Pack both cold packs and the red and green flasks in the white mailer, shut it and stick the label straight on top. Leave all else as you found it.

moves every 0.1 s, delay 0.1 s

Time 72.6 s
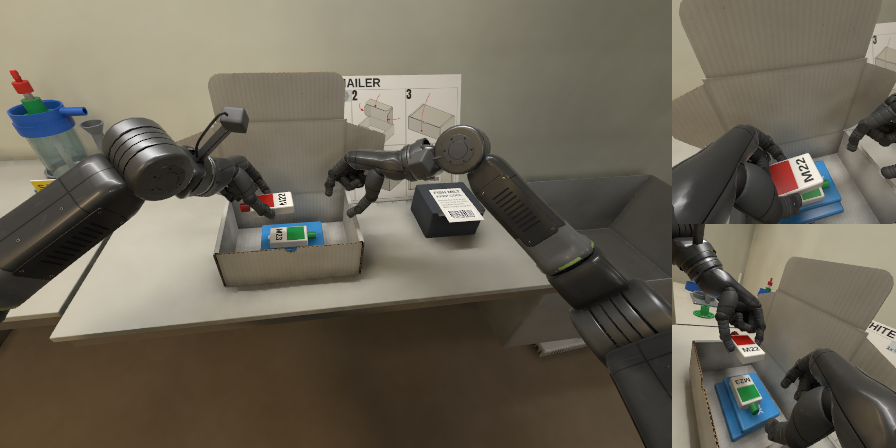C541 R506583365452588496424461552025t515519624i515574625m506544574r490540566l478539559e591582299 L475584362552585510519500402025t515480624i516426625m507456563r490457556l478459551e400572281 E492531

R512502499517473500500t500504500i500495500l501500500 L511537510
R507503497517474500500t500501500i500498500 L500535504
R505503497516474500500t500503500i500498500 L497527501t501486497i501515497m500499499
R504501498513480500500t500509499i500492499m500500499r500500498l500500499 L498515499t500493499i500507499
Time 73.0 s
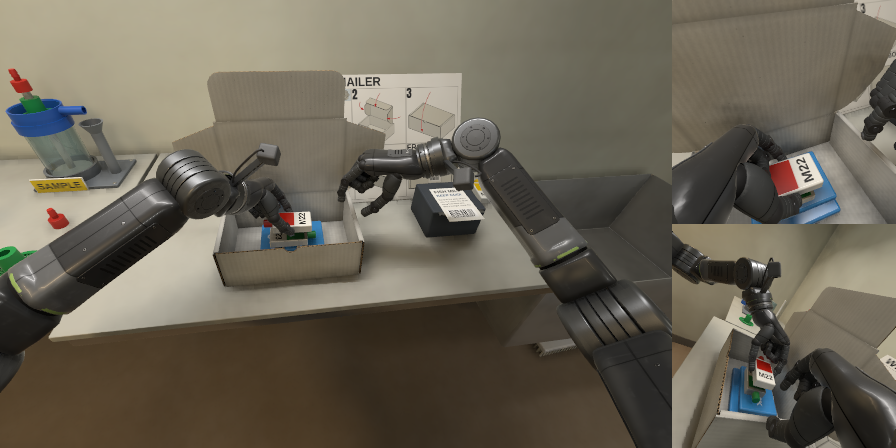C541 R510585365453588499412453510022t515521624i515572625m506544574r490540566l479539559e587582302 L478598365551586507515500401025t515481624i516426625m507455563r490457556l478459551e404578281 E492531

R502500499507489500500t500501500i500499500m500500501r500500501l499500500 L499506499t500499500i501500500m500501500
Rt500507499i500493499m500500499r500500499l500500499 Lt500501500i500499500m500501501
Rt500497501i500504501m500500501r500500501l500500501 Lt500501500i500499500
Lt500502500i500498500
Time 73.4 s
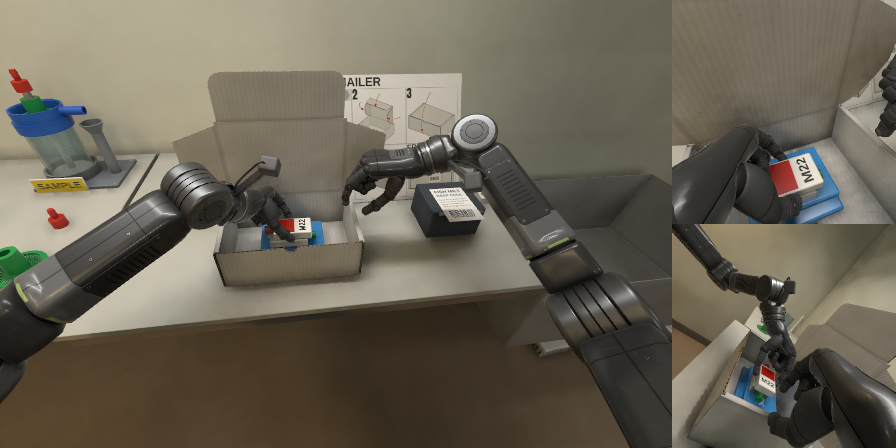C541 R511585365453588500412453499014t515526624i515567625m506543573r490540565l479539559e584581303 L478600365551586508515500401028t515483624i516424625m507456563r490457556l478459551e404579281 E492531

Lt500502500i500497500
Lt500508500i500492500m500501504r500501502l500501501
Lt501512500i500488500m500500506r500503504l501502505
Lm500500506r500502506
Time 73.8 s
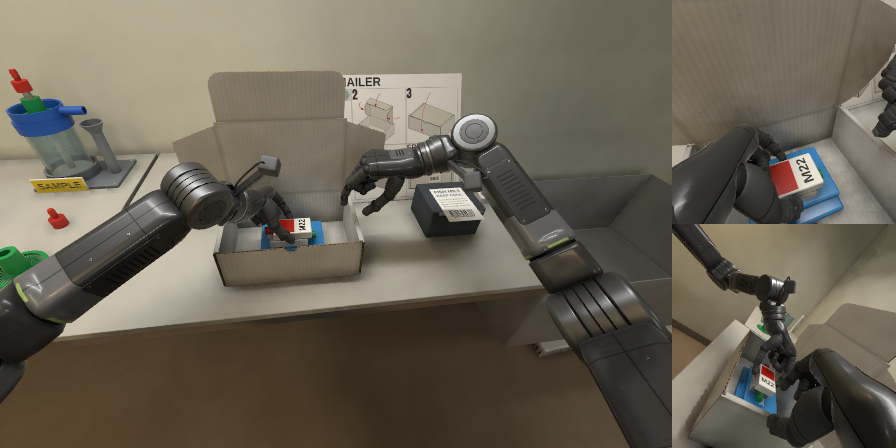C541 R511585365453588500412453499019t515523625i516571626m506543574r490540566l479539560e584581303 L478600365551586508515500401038t515490624i516416626m507457567r490458558l478460553e404579281 E492531

Lt500506500m500500506r500501503
Lm500500505r500500502l500500502
Lt500501500r500500502l500500502
Li499500500
